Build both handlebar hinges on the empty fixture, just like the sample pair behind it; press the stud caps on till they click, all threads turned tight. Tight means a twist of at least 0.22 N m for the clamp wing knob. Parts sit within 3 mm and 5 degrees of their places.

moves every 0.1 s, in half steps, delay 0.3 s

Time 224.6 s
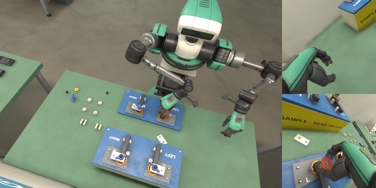C558 R552720358499600501412500452037t515519624i524571625m506572625r490543556l478542551e502652410 L631707329500600500528500596032t515477624i524430626m506430626r490460566l479461560e705668405

hold
hold
R501502502497500499500
R501506502497500497500
R499514503498500494500
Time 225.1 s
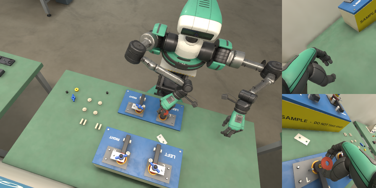C558 R552720358500600501412500452037t515519624i524571625m506572625r490543556l478542551e502652410 L631707329500600500528500596032t515477624i524430626m506430626r490460566l479461560e705668405

R498522501498500494500
R496534501498500494500
R496540501497500492500t502512498
R498536501497500492500
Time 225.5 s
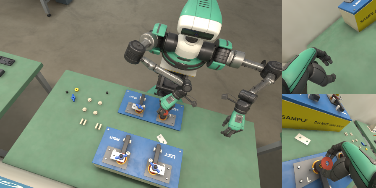C558 R552722358502600499412502452037t515519624i524571625m506572625r490543556l478542551e500654410 L631707329500600500528500596032t515477624i524430626m506430626r490460566l479461560e705668405

R499526503498500494500
R499514503
hold
hold
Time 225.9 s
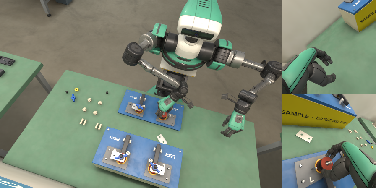C558 R552730358507600498413505452037t516519625i524571625m506572625r490543556l478542551e498657410 L631707329500600500528500596032t515477624i524430626m506430626r490460566l479461560e705668405

hold
R500500500
R502502499
R502504499
R500504500
hold
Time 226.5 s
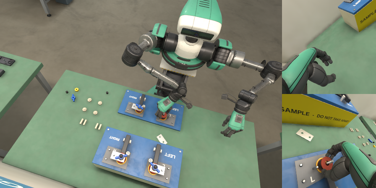C558 R552731359508600497413505452037t516519625i524571625m506572625r490543556l478542551e498658410 L631707329500600500528500596032t515477624i524430626m506430626r490460566l479461560e705668405

R500502500
R502502499
hold
R502502499501500502500
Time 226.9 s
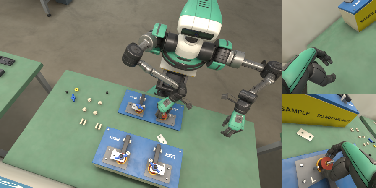C558 R552732358508600497413505452037t516519625i524571625m506572625r490543556l478542551e498658410 L631707329500600500528500596032t515477624i524430626m506430626r490460566l479461560e705668405

R502500499501500504500
R503500501502500506500t500512498m500495499
R503502501503500509500
hold
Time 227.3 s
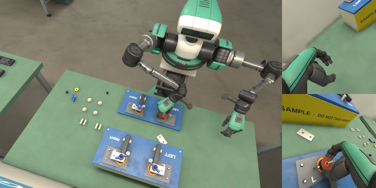C558 R552732358507600498412505452037t516519625i524571625m506572625r490543556l478542551e499658409 L631707329500600500528500596032t515477624i524430626m506430626r490460566l479461560e705668405

R500500500501500504500
hold
hold
hold
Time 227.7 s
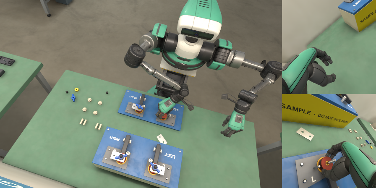C558 R553732358502600499412501452037t515519624i524571625m507572625r490543556l478542551e502658408 L631707329500600500528500596032t515477624i524430626m506430626r490460566l479461560e705668405

Rt500509498i499496499m500496499
Rt500503500i500499500m500499500
Rt500499500i500501500m500501500
Rt500499500i500501500m500501500
Rt500499500i500502500m500502500
Rt500498500i500503500m500503500
R500500500t500495500i500507500m500506500r500499501l500499501
Rt500495500i500507500m500507500r500499502
R500500500i500505500r500498506l501498505
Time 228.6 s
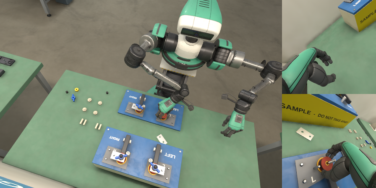C558 R552732358502600500412501452042t515517625i524574626m507575626r490543556l478542551e502658408 L631707329500600500528500596032t515477624i524430626m506430626r490460566l479461560e705668405

Rr500499504l501499504
Rr500497504l501498504
Rr500498503l500500504
Rr500499503
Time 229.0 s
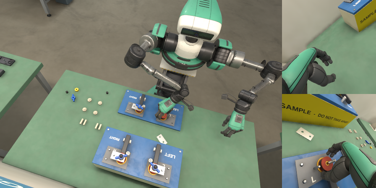C558 R552732358502600500412501452054t515512625i524581626m507581626r490541561l479540555e502658408 L631707329500600500528500596032t515477624i524430626m506430626r490460566l479461560e705668405

R500498500l500500502
R500496500r500501502
R500492500
R500488500
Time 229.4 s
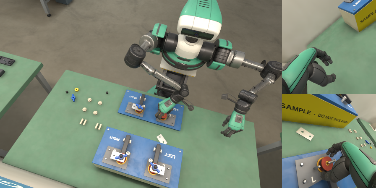C558 R552732358502600500412501452054t515512625i524581626m507582626r490539564l478539559e502658408 L631707329500600500528500596032t515477624i524430626m506430626r490460566l479461560e705668405

R501478502
R501468502r500500501
R500460500
R500460500
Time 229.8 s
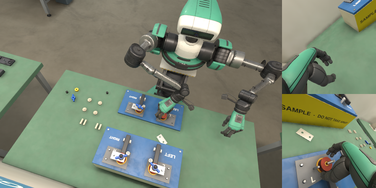C558 R552730358502600500412501452054t515512625i524581626m507582626r490540565l478539559e502657409 L631707329500600500528500596032t515477624i524430626m506430626r490460566l479461560e705668405

R500474500
hold
R498498501
hold
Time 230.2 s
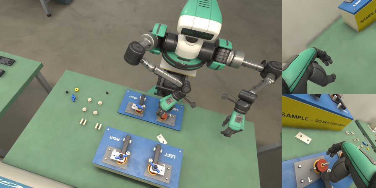C558 R553723358502600499412501452054t515512625i524581626m507582626r490540566l478539559e501654410 L631707329500600500528500596032t515477624i524430626m506430626r490460566l479461560e705667405

hold
R501500502t500498500i499504500m499495498
Rt500490501i496512501m498482489
Rt500482500i495518500m499468471
Rt500480498i494516498m500470458
Ri495512497m502485466
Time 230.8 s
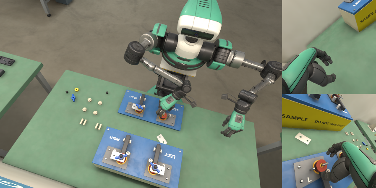C558 R552722358502600500412501452055t515511625i523584626m506578624r490540566l478539559e501654410 L631707329500600500528500596032t515477624i524430626m506430626r490460566l479461560e705668405

Rt500493498m501495481
Rm500499492
hold
hold
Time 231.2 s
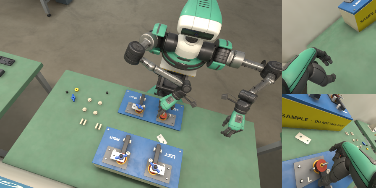C558 R552723358502600500412501452070t515490623i516604624m506545579r490540566l478539559e501654410 L631707329500600500528500596032t515477624i524430626m506430626r490460566l479461560e705668405

hold
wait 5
R500506477t500510502i499490502
R498514448501498502500t500515502i499484501
R495522417501496502500t501515499i500484496
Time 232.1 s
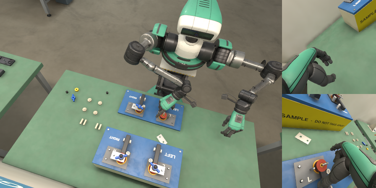C558 R552723358502600500412501452072t515488623i516606624m506544574r490540566l478539559e501654410 L631707329500600500528500596032t515477624i524430626m506430626r490460566l479461560e705668405

R494528396498494501500t500512493i500488489
R495536385498494501500t500511486i501489483
R495542385498494501500t500510485i501491488
R495548404498494501500t500504491i501497494
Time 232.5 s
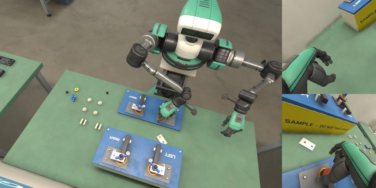C558 R551727343501600500414501450043t515506622i515585620m506544574r490540566l478539559e507658406 L631707329500600500528500596032t515477624i524430626m506430626r490460566l479461560e705668405

R496550429498494501500t500501497i500501500
R497538461t500504498i500498499m500500499r500500499
R499524485t501502499i500499500m501500500r500501500
R499510498t500502499i500498499
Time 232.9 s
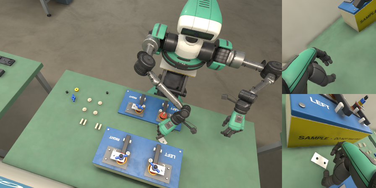C558 R550737323500600501416501446031t515514608i516578608m506544574r490540566l478539559e518667400 L631707329500600500528500596032t515477624i524430626m506430626r490460566l479461560e705668405

R501504502498500501500t501505498i501496499m500500498r500500498l501501499
Rt500500499i500501500m499500500r500499500l500500501
Ri500502501m500500501r500500501l500500501
Rr500500501
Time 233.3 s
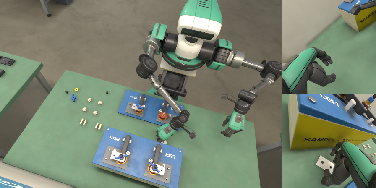C558 R550740321500600500416500446026t516518607i516575607m507544574r490541566l479539559e519669400 L631707329500600500528500596032t515477624i524430626m506430626r490460566l479461560e705667405

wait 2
R498514501
R498526501
R499530503
R501524502
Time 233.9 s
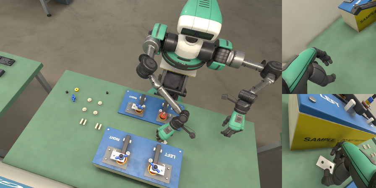C558 R550740321500600500416500446028t516517606i516577608m507544574r490540566l478539560e519670400 L631707329500600500528500596032t515477624i524430626m506430626r490460566l479461560e705667405

R501516502
hold
hold
hold
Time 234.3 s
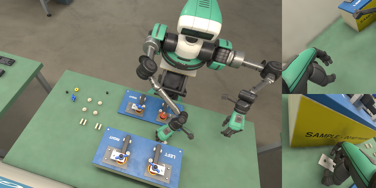C558 R550746321500600500416500446028t516517606i516577608m507544574r490540566l478539560e520672399 L631707329500600500528500596032t515477624i524430626m506430626r490460566l479461560e705668405

hold
R498500501
R498502501
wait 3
R500500500t500506500i500494500
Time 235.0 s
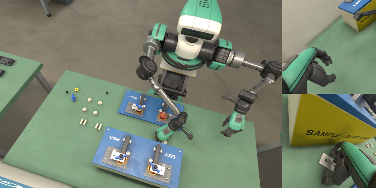C558 R550747321500600500416500446028t516517606i516577608m507544574r490540566l478539560e519673399 L631707329500600500528500596032t515477624i524430626m506430626r490460566l479461560e705668405

Rt501511500i501489500
R503502501t501511500i501488500
Rt501502500i501495500
Rt500497499i500497498m500500499
Rt500499498i501496497m500500498r500500498l501500498
Rt500501499i501495498m500500497r500500497l501500497
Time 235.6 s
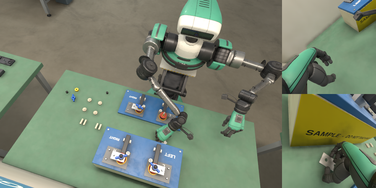C558 R550746321500600500416500446018t516524607i517570609m507544574r490540566l478539560e520672399 L631707329500600500528500596032t515477624i524430626m506430626r490460566l479461560e705667405

Rt501504499m500500497
R500500500m500500497r500501498l500501498
Ri500494499r500501498
Rt501504499i501493499m500500498r500501498l500501498
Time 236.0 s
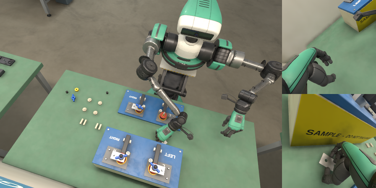C558 R550747322500600500416500446019t516522606i517569607m507544572r490540564l479539558e520673399 L631707329500600500528500596032t515477624i524430626m506430626r490460566l479461560e705668405

Rt500505498i501493498m500500498r500501498
hold
Rt500506498i501492497m500500498r499501498l500500498
hold
Rt501508497i502490496m500500498r500500498l500501498
hold
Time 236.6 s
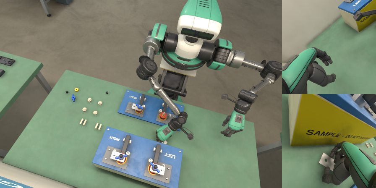C558 R550747322500600500416500446019t516523607i517569608m507544567r490542560l479540554e520673399 L631707329500600500528500596032t515477624i524430626m506430626r490460566l479461560e705668405

Rt501509497i502489496m500501498r500501498l500501499
hold
R500496500
R500488500m500500498r500500499l500500499
R501472502500512500500
R500458506500534500500
R504450511500550500500
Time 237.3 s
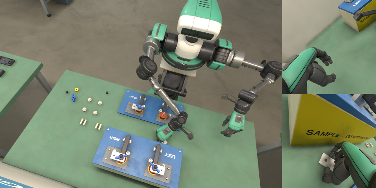C558 R550746322500600500416500446019t517522607i517569608m507545564r490543557l478542552e519672399 L631707329500600500528500596032t515477624i524430626m506430626r490460566l479461560e705668405

R505452519500556500500e534512494
R506456528500556500500e528524494
R507464536501556502500e525526498
R506466540501556502500
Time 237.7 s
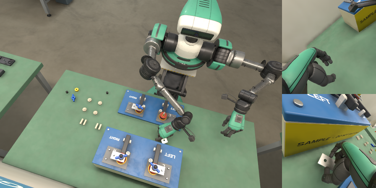C558 R551736324500600500403500474019t517522607i517568608m507545563r490543557l478542551e525671398 L631707329500600500527500596032t515477624i524430626m506430626r490460566l479461560e705668405

R509472543500556500500
R509476543500556500500e522478501
R508480546500556500500e522456501
R507478549501556502500e520448503
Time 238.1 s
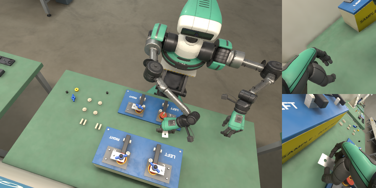C558 R552729332500600500401500514019t517522607i517568608m507545563r490543557l478542551e529674398 L631707329500600500528500596032t515477624i524430626m506430626r490460566l479461560e705668405

R509480548502556499500t500510495r500501499e515456505
R509482548502558499500e507462508
R507482549502558499500e498466507
R507480549502556499500e488470507
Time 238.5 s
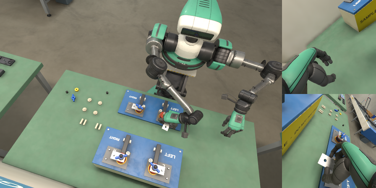C558 R554726341499600500414499551019t517523607i517569608m507545563r490543556l478542551e533665398 L631707329500600500528500596032t515477624i524430626m506430626r490460566l479461560e705667405

R507478549502556499500e477476506
R506478547502556499500
R506474545502556499500
R501466538501558497500
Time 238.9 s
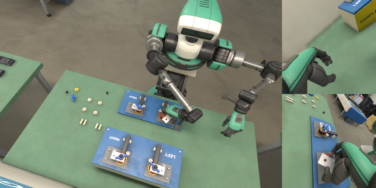C558 R556722351499600500442499581019t517523607i517569609m507545563r490543556l478542551e531659400 L631707329500600500528500596032t515477624i524430626m506430626r490460566l479461560e705668405

R497458527501558497500
R491468512502558499500
R489488498500556500500
R488514491500556500500
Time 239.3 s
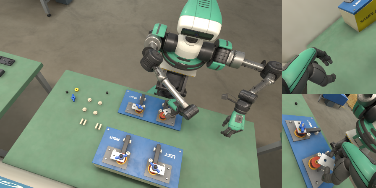C558 R557715359500600501479499598019t517523607i517569609m507545563r490543556l478542551e522655402 L631707329500600500528500596032t515477624i524430626m506430626r490460566l479461560e705668405

R493534492499556498500
R497540497499544498500e466528500
R498530501499522498500
R501518502
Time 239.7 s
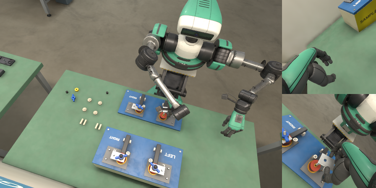C558 R555717358500600501519499598019t517523607i517569609m507545563r490543556l478542551e516657403 L631707329500600500528500596032t515477624i524430626m506430626r490460566l479461560e705668405

Rt499509496i502488494
hold
hold
hold
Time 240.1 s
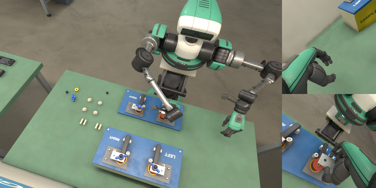C558 R555721358500600501529499596019t517523607i517569609m507545563r490543556l478542551e513660403 L631707329500600500528500596032t515477624i524430626m506430626r490460566l479461560e705668405

hold
R500498500501500502500
R500500500505500509500
R503502501509500518500
R506504500510500522500
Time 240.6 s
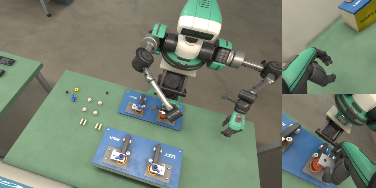C558 R555721358501600501529499596019t517523607i517569609m507545563r490543556l478542551e513660403 L631707329500600500528500596032t515477624i524430626m506430626r490460566l479461560e705668405

R506504500510498522500
R504506499507498514500
R500506500
R498506501
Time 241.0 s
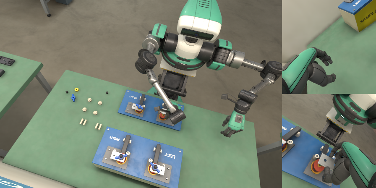C558 R555722358489599507529496596019t517523607i517569609m507545563r490543556l478542551e521662400 L631707329500600500528500596032t515477624i524430626m506430626r490460566l479461560e705668405

R498506501
R500506500
R503506501
R501504502
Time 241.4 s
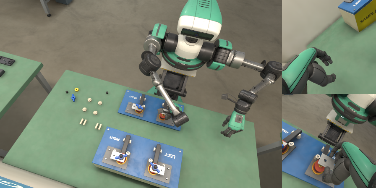C558 R555723358484598510528495596019t517523607i517569609m507545563r490543556l478542551e523663400 L631707329500600500528500596032t515477624i524430626m506430626r490460566l479461560e705668405

R500504500
R498506501
R500508500
R500508500
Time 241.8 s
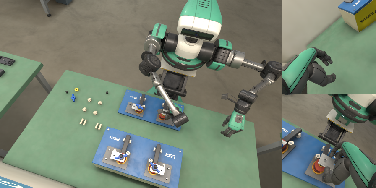C558 R556725358484598510528495596019t517523607i517569609m507545563r490543556l478542551e523664400 L631707329500600500528500596032t515477624i524430626m506430626r490460566l479461560e705668405

R500508500
R501508502
R501508502
R500510500
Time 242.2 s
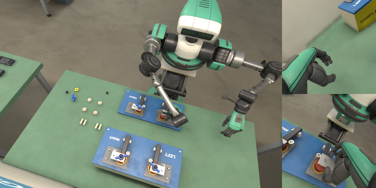C558 R555726358484598510528495596019t517523607i517569609m507545563r490543556l478542551e523665399 L631707329500600500528500596032t515477624i524430626m506430626r490460566l479461560e705668405

R500510500
R500508500
R498506501
R498504501
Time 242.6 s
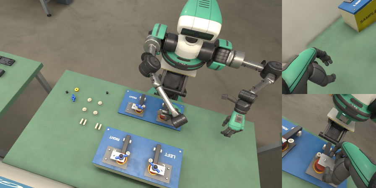C558 R555729358484598510528495596019t517523607i517569609m507545563r490543556l478542551e523666399 L631707329500600500528500596032t515477624i524430626m506430626r490460566l479461560e705668405

hold
hold
hold
R501500502
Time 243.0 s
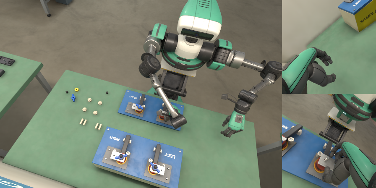C558 R555730358484598510528495596019t517523607i517569609m507545563r490543556l478542551e523667399 L631707329500600500528500596032t515477624i524430626m506430626r490460566l479461560e705668405

R503500501498502501500
R503502501
hold
R500504500
R500504500
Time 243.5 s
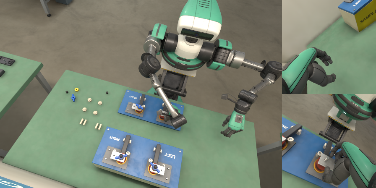C558 R556730358484598509529496596019t517523607i517569609m507545563r490543556l478542551e523666399 L631707329500600500528500596032t515477624i524430626m506430626r490460566l479461560e705668405

R500504500
R500504500
R500506500
R501508502
